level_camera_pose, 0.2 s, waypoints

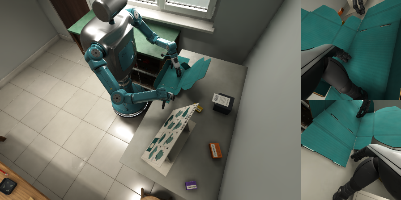R 76 995 558, -2 98 -19, 65 16 74, 96, tips 15 -12 123, 21 105 124, 5 106 126. L 161 1010 885, 2 100 -2, -47 3 88, 96, tips 15 8 123, 21 -102 125, 5 -103 125. Base. Camera 1805, -5 86 51, 100 6 0
R519749390498598481565516574096t500500500i500500500m500500500 L540752471502600498453503588096t500500500i500500500m500500500 B500500500

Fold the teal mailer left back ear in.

R526742389497598481565516575096t500501500i500501500 L540756472500600500454500589081t499495501m500506501
